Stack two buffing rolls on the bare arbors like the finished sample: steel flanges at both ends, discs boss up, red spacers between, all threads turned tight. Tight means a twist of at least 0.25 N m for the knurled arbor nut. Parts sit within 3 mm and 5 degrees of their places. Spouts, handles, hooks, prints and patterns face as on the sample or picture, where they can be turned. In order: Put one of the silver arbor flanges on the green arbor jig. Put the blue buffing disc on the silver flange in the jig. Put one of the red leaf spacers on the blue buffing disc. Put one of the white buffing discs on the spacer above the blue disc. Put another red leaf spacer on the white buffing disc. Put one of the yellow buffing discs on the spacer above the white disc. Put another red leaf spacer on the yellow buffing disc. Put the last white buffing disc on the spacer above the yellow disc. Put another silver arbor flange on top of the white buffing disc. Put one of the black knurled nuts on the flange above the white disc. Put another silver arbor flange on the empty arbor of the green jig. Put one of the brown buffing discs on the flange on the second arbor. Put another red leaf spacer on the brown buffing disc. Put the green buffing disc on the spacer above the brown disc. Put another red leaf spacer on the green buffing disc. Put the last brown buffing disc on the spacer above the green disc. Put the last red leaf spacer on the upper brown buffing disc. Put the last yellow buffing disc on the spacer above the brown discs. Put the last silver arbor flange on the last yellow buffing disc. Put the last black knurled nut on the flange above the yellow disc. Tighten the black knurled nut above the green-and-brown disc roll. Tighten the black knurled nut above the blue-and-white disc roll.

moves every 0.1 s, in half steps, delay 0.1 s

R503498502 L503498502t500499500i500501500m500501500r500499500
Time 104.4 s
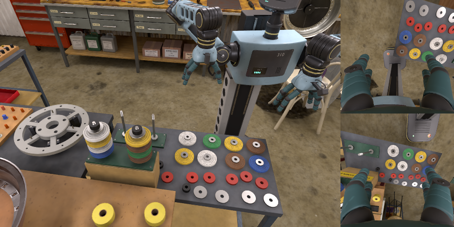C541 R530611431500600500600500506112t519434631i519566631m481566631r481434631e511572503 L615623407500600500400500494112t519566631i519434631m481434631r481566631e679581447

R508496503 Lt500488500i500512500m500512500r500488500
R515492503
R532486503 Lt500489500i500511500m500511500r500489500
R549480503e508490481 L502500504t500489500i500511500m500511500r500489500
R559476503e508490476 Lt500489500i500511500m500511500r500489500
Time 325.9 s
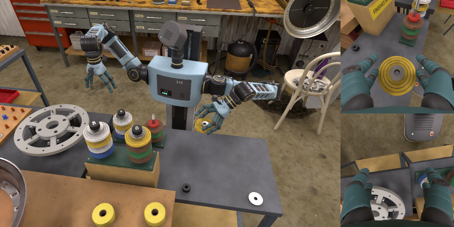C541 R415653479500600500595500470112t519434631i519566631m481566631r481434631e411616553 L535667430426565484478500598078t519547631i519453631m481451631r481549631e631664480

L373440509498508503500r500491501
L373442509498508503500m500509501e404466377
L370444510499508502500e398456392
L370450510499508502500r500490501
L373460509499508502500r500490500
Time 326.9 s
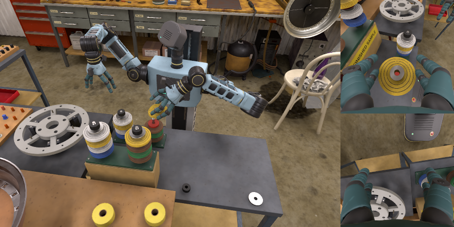C541 R415653479500600500595500470112t519434631i519566631m481566631r481434631e411616553 L482649434424565493490500600078t519547631i519453631m481452631r481548631e590650438

L490514500
Lm500511501r500489501
hold
L502500501
Lr500488500
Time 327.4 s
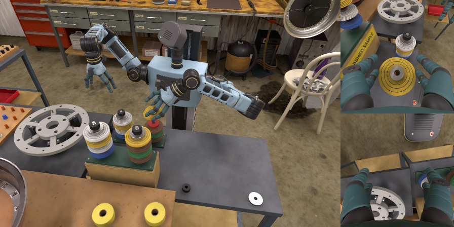C541 R415653479500600500595500470112t519434631i519566631m481566631r481434631e411616553 L480651434424565493491500600078t519547631i519453631m481452631r481548631e589651437

hold
Lm500511500
hold
L504500501
Lm500512500
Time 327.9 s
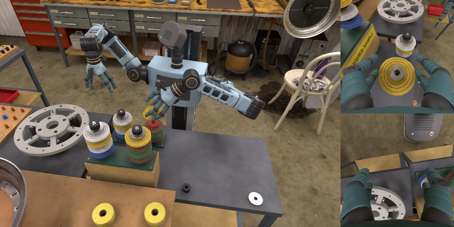C541 R415653479500600500595500470112t519434631i519566631m481566631r481434631e411616553 L480652434424564493491500600078t519547631i519453631m481452631r481548631e589651437

Lr500488500
hold
hold
L499502504m500512500
L498504506
L498510506r500487500
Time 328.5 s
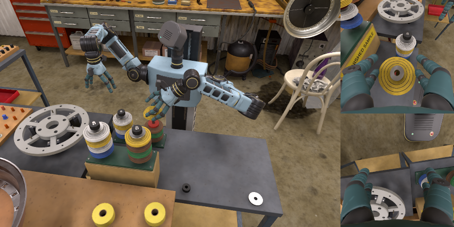C541 R415653479500600500595500470112t519434631i519566631m481566631r481434631e411616553 L480652433424564493491500600078t519547631i519453631m481452631r481548631e590651437

L499514504m500513500
L500518503
L502524501
L502536501
L502548501r500488501
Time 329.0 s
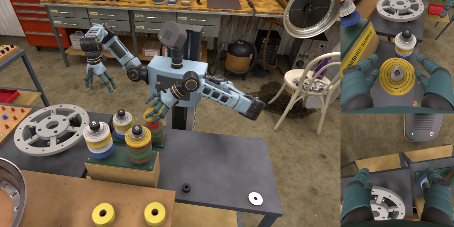C541 R415653479500600500595500470112t519434631i519566631m481566631r481434631e411616553 L480656434424564493491500600078t519547631i519453631m481453631r481547631e591653437

L502550501m500512501
L502544501e513516502
L502532501e510510503
L502522501t500506500i500494500m500506502r500494502e509508501
L502514501t500510500i500490500m500501502r500499502e504504501
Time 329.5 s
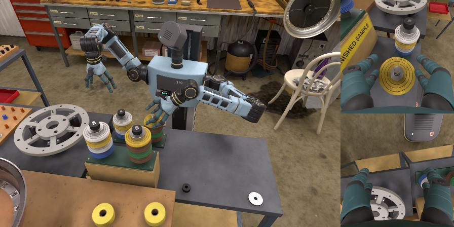C541 R415653479500600500595500470112t519434631i519566631m481566631r481434631e411616553 L480664434424564493491500600078t519547631i519453631m481452631r481548631e593656437

Lm500500502r500500502
Lm500499502r500500502
Lm500498501r500501501
Lm500498500r500502500
Lm500497499r500503499
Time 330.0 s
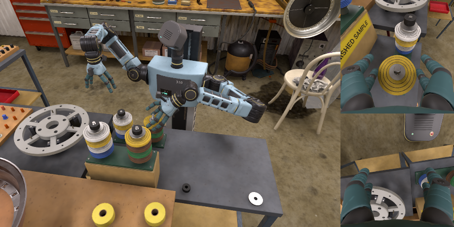C541 R415653479500600500595500470112t519434631i519566631m481566631r481434631e411616553 L480666434424565493491500600097t519557631i519443631m481448633r481551633e593657438

Lm500495498r500505498
L503498502
L512494504
L526486504t500494500i500506500m500503499r500497499
L548470502500498500500t500488500i500512500m500511500r500490500
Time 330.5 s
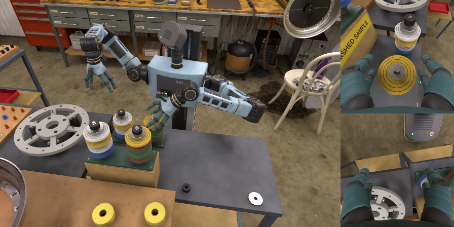C541 R415653479500600500595500470112t519434631i519566631m481566631r481434631e411616553 L480666434424565493491500600097t519557631i519443631m481444631r481556632e595657438

L560454496500494500500m500511500r500489500
L550442479500486500500t500489500i500511500m500511500r500489500
L524436460500476500500t500496500i500504500m500504500r500496500
L490434436500466500500t500496500i500504500m500504500r500496500
L466436421500458500500t500499500i500501500m500501500r500499500
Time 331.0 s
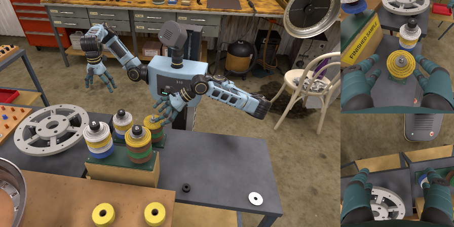C541 R415653479500600500595500470112t519434631i519566631m481566631r481434631e411616553 L489657431424564488484500599071t519543631i519456631m481456631r481544631e599654441

L462444416499454502500t500490499i500515499m500515499r500486499
L473454421498452503500t500499500i500503500m500503500r500497500
L495470428496450505500t500489499i500516499m500516499r500485499
L517484436496450505500t500504500i500496500m500496500r500504500
L540502445495450506500t500503500r500504500e518486513
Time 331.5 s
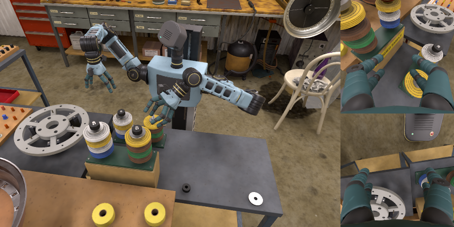C541 R414653479500600500595500470112t519434631i519566631m481566631r481434631e411616553 L484646414432564465454500589057t519537631i519464631m481464631r481536631e589646438

L557514452494452505500
L570524457493452507500
L577528462494452505500
L581532462494452505500
L580532464492452504500
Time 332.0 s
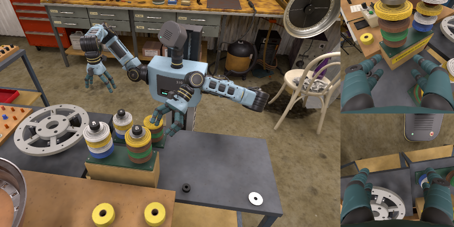C541 R415653479500600500595500470112t519434631i519566631m481566631r481434631e411616553 L495649402446559440425500567064t519540631i519460631m481460631r481540631e595645442

L580534464492452504500
L580532464492452504500
L578534463493454503500
L578532463492454501500
L578534463493452500500
